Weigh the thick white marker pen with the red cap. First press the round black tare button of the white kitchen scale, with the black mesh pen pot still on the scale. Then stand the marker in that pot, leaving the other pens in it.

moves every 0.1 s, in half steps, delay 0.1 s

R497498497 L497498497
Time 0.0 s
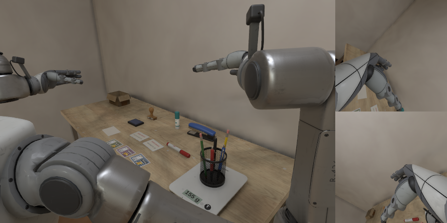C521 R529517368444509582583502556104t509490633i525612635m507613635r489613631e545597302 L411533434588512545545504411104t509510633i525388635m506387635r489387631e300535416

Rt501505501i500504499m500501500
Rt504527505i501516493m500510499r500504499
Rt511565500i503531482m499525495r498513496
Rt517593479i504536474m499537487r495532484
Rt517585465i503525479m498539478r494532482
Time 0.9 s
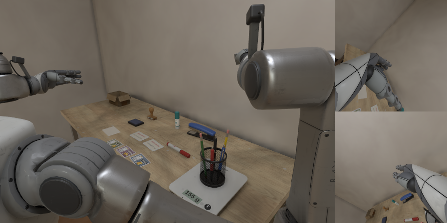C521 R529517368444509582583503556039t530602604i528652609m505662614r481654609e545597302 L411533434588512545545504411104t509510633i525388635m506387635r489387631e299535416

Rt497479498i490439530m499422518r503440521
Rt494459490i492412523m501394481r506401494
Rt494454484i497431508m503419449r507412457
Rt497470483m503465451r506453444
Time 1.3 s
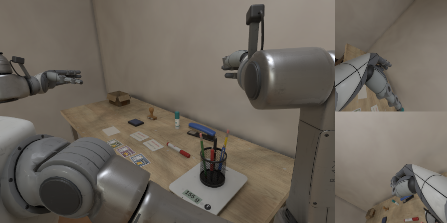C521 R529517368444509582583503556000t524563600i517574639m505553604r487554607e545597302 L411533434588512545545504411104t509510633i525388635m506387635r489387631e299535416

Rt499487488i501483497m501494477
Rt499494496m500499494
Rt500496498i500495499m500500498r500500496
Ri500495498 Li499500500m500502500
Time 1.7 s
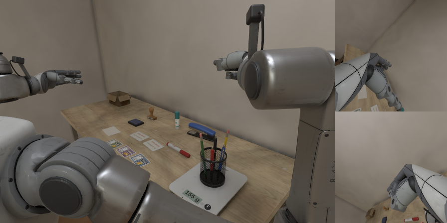C521 R529517368444509582583503556000t523549587i518556636m507547581r489543572e545597302 L411533434588512545545504411104t509510633i525388635m506387635r489387631e300535416

Li497500500m499521498r499511501
Li494500500m498547484r499545493
Li493500500m500558458r500563468
Ri500502501 Lm501541454r501553444
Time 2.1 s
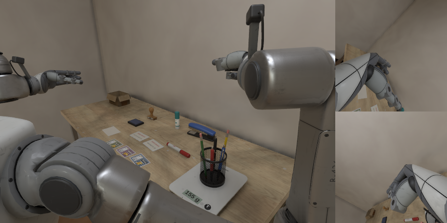C521 R529517368444509582583503556000t522547587i519550634m507547580r489543571e545597302 L411533434588512545545504411088t509510633i520388635m505424626r487418629e300535416

Lm502517467r502524450
L498498499
Lm500501493r500500492
Lt500498501i499501500r500500498
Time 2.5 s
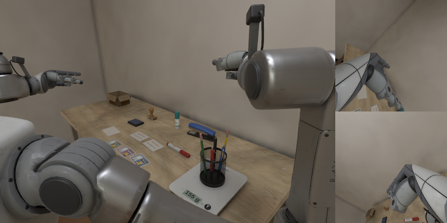C521 R529517368444509582583503556000t522548587i519551634m507547580r489543571e545597302 L412533434588512545545504411073t509510633i517389635m507453584r489457573e300535416

R499504496499500497500 L503500499499502497500t501494501i499504501m500500497
R499514491495498496500 L509500499497504495500t501491501i499507501
R499532485488496492500 L521498499494506492500t502490500i500507499
R497552476483494488500 L536498499489510488500t501493500i500505499
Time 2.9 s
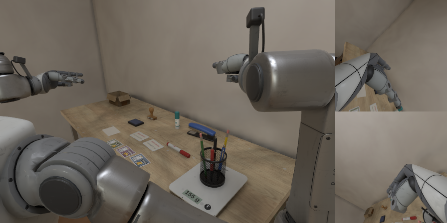C521 R529521367443515581582502557000t522548587i519551634m507547580r489543571e544599301 L414533435590510542543500410059t510501635i516399637m507453581r489457572e301537418

R500568468477492486500 L548498501485514482500i500503498
R499578464472490483500e473522441 L558496502481518479500t500498498i500504499
R498584461468488481500e466516416 L565496502480520477500t501494500i500508500
R496588459468488481500e457510400 L565496500481522475500t501491500i500510500
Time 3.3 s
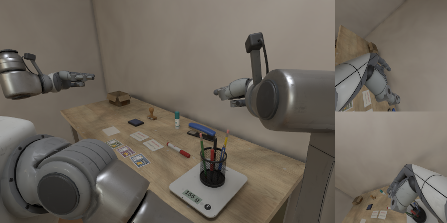C521 R529539359441537572578505562000t522548587i519551634m507547580r489543571e538604288 L428532435595502530530483406050t511496634i516405635m507453581r489457572e309544422

R498590461469488479500e450504395 L563496501480520477500t502490500i500511500
R496592467469488479500e453502411 L563498501480520477500t502489500i500511500
R492594474468490481500e452498419 L565498502480520477500t502490500i500511500
R489596482470490482500e455498431 L565498502480520477500t501491500i500511500
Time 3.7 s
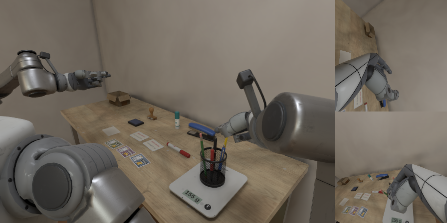C521 R529561352443560556574509567000t522548587i519551634m507547580r489543571e527605268 L442531435598489516512465407031t513483634i516419635m507453580r489457572e319553425

R488596486470490482500e461504452 L563498501480520477500t501492500i500505500
R487596489470490482500e467506464 L565498502480520477500t501493500i500504500
R486590491472490483500e467490453 L565498502480520477500t500499500i501506499r500500499
R488582492476492484500e471486455 L565498500480520477500t500487497i502519495m500500497r500500497
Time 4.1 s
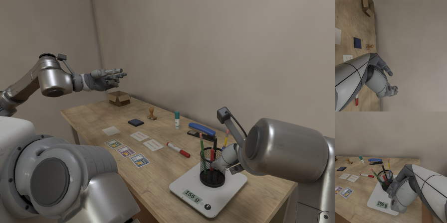C521 R527580349447575539571513570000t522548587i519551634m507547580r489543571e521606261 L455531435597476506494452412020t514475634i516425636m507453580r489457572e327560426

R490562492481494488500 L565498500481520475500t500499500i499500500m500500499r501500500
R493538496488496492500 L567498501481520475500t500499500i499497501m500500501r500500501
R497520497494498494500 L563498501482518477500i499490502m500500502
R497508497 L555500499483516482500
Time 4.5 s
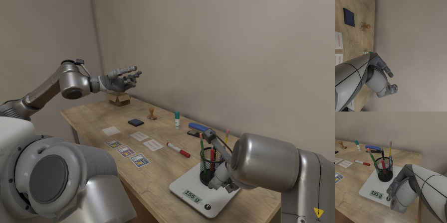C521 R525593348452583527569517571000t522548587i519551634m507547580r489543571e516605255 L470530435591460497472443423014t515472634i516430635m507453580r489457571e339569426

L539498498488512486500t500500501
L523498499493508489500
L511498499496504494500
hold
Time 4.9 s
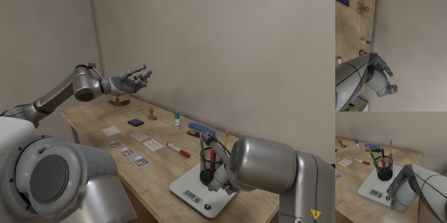C521 R525594348453584527569516571000t522548587i519551634m507547580r489543571e515605254 L478529435587451493460440431016t515472635i517427635m507453580r489457572e348574425

L499498497
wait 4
R497496497 L495496496
hold
hold
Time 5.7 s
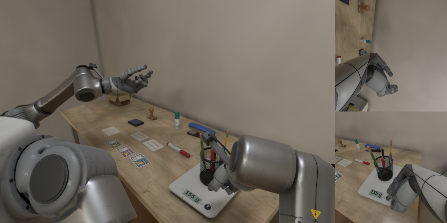C521 R525593347453584527569516571000t522548587i519551634m507547580r489543571e515605254 L478529435587451494460440431016t515472635i517427635m507453580r489457572e348574425

hold
hold
L499498496498502499500
L501500490494504498500e499494502
L504502482489508496500e502494501
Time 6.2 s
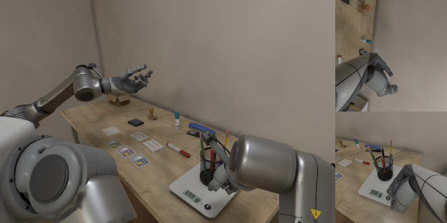C521 R525593347453584527569516571000t522548587i519551634m507547580r489543571e515605254 L478529434586450493459438433016t515472635i517427635m507453580r489457572e348574425

L506502475482514496500e504500499
L510502470477518495500e509502499
L512502464471520493500
L511498459465524491500
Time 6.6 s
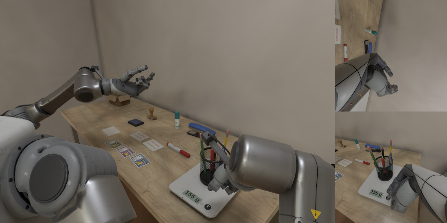C521 R525593347453584527569516571000t522548587i519551634m507547580r489543571e515605254 L481530428583445492449430450016t515472635i517427635m507453580r489457572e349575425

L510496457457526490500
L510492455451528488500e511502499
L510486457445530487500e513498500
L506480462440530485500e513502498
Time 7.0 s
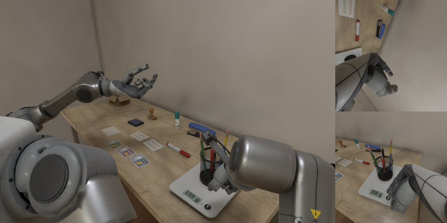C521 R525593347453584527569516571000t522548587i519551634m507547580r489543571e515605254 L483529421578438497438423483016t515472635i517427635m507453580r489457572e352576424

L505474470433530485500e516506497
L504472480428528483500e518508495
L505470491421526483500e521510494
L506472506417524484500e521514492
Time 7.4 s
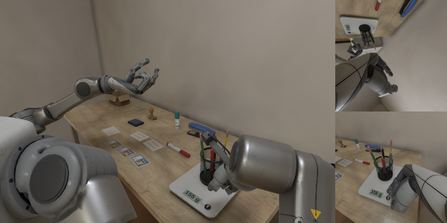C521 R525593347453584527569516571000t522548587i519551634m507547580r489543571e515605254 L485523416572432516432436535016t515472635i517427635m507453580r489457572e355577424

L509476524411522484500e524518491
L512484542408518485500e526520490
L514498553404514486500e529520488
L519514565401512489500e527522488
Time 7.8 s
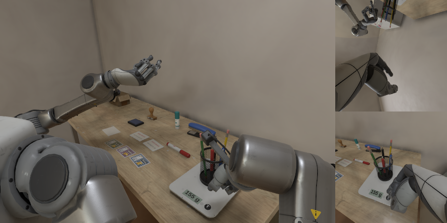C521 R525593347453584527569516571000t522548587i519551634m507547580r489543571e515605254 L487520425570447548436482574016t515472635i517427635m507453581r489457572e359578423

L525532573399508493500e527520488
L527550578398504496500
L532574578399500501500
L530590571400496503500e525518487
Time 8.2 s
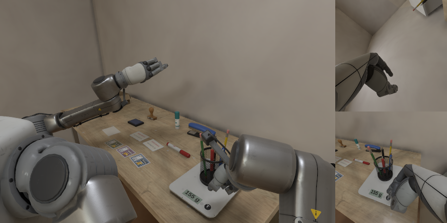C521 R525593347453584527569516571000t522548587i519551634m507547580r489543571e515605254 L495533444572497569440548564016t515472635i517427635m507453581r489457572e365581421

L528602564399494505500e528518486
L525610554403492508500e522510490
L517614543406490512500e523504493
L512616529411488515500e519502494
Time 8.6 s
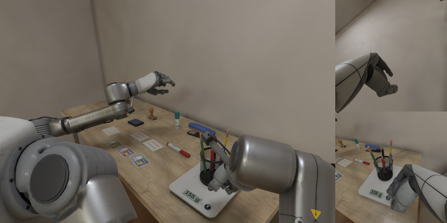C521 R525593347453584527569516571000t522548587i519551634m507547580r489543571e515605254 L500559456568549555435574514016t515472635i517427635m507453581r489457572e370584418

L508616513414488518500e518496495
L505612497420488520500e518496495
L498600487426490522500e516494497
L489584482430490521500
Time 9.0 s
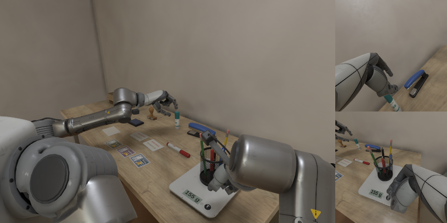C521 R525593347453584527569516571000t522548587i519551634m507547580r489543571e515605254 L501585456555581519426558466016t515472635i517427635m507453581r489457572e373584417

L481562481438490522500
L476542482445490522500
L474522483451492520500
L472508483457492517500
